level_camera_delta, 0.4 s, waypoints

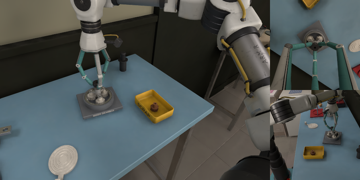R -122 419 544, 0 100 0, -60 0 -80, 25, tips 0 -18 198, 16 10 198, -18 10 199. Camera 521, 3 63 77, 100 -4 0

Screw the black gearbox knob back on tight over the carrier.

R499499498500605500485t500513495i481492493m518491493
